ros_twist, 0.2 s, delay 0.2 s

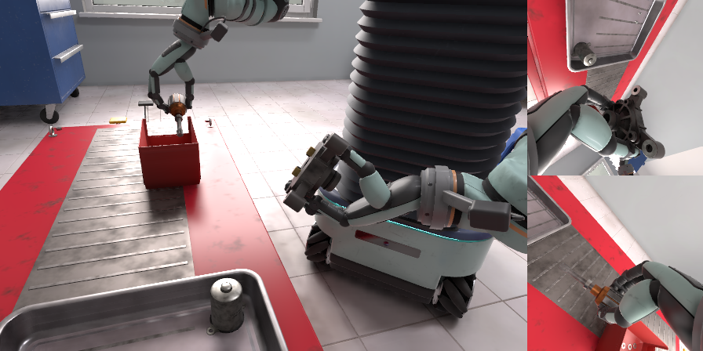R 414 -406 457, -13 9 -99, 66 -73 -15, 26, tips 14 20 104, 17 59 105, 3 59 105. L 557 -76 471, 13 -86 49, -4 49 87, 60, tips 13 -3 105, 17 -75 108, 4 -77 106. Camera 874 31 633, -78 -42 -46, -49 87 3

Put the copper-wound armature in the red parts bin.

right_twist: {linear: {x: -0.139, y: -0.164, z: -0.045}, angular: {x: 0.10, y: -0.04, z: -0.69}}
right_gripper: {position: 0.011}
right_thumb: {thumb_x: 0.000, thumb_y: 0.000, thumb_z: 0.000}
right_index: {index_x: 0.000, index_y: 0.000, index_z: 0.000}
right_middle: {middle_x: 0.000, middle_y: 0.000, middle_z: 0.000}
left_twist: {linear: {x: -0.034, y: -0.032, z: 0.024}, angular: {x: -0.10, y: 0.15, z: -0.21}}
left_gripper: {position: 0.046}
left_thumb: {thumb_x: 0.000, thumb_y: 0.000, thumb_z: 0.000}
left_index: {index_x: 0.000, index_y: 0.000, index_z: 0.000}
left_middle: {middle_x: 0.000, middle_y: 0.000, middle_z: 0.000}
